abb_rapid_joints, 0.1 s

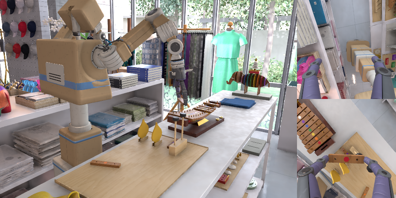R joints 128 9 83 126 68 20 -105, 192 -567 224, 13 -11 -99, -62 -79 1, 88, tips 0 -53 146, 0 52 147. L joints 130 35 -104 117 -84 32 -99, 333 240 255, 0 0 -100, 0 -100 0, 126, tips 0 75 146, 0 -74 147. Torso joints 564. Base. Camera -680 -1181 498, 70 66 -25, 69 -73 1
T_ROB_R: MoveAbsJ [128.3,9.3,82.8,125.8,68.5,19.8,-104.8], vmax, fine, tool0;
T_ROB_R: g_MoveTo 88.4;
T_ROB_R: Set_thumb [0.0,-53.1,146.0];
T_ROB_R: Set_index [0.0,51.8,147.1];
T_ROB_L: MoveAbsJ [129.7,34.7,-103.7,117.5,-83.7,32.4,-99.2], vmax, fine, tool0;
T_ROB_L: g_MoveTo 126.1;
T_ROB_L: Set_thumb [0.0,74.6,146.0];
T_ROB_L: Set_index [0.0,-74.0,146.6];
Set_torso [564.4];
Set_base [0.0,0.0,0.0];

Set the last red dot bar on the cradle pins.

T_ROB_R: MoveAbsJ [128.3,8.7,83.3,125.3,68.9,19.7,-104.1], vmax, fine, tool0;
T_ROB_R: g_MoveTo 73.9;
T_ROB_R: Set_thumb [0.0,-40.1,146.3];
T_ROB_R: Set_index [0.0,31.2,146.1];
Set_base [0.2,0.0,0.0];
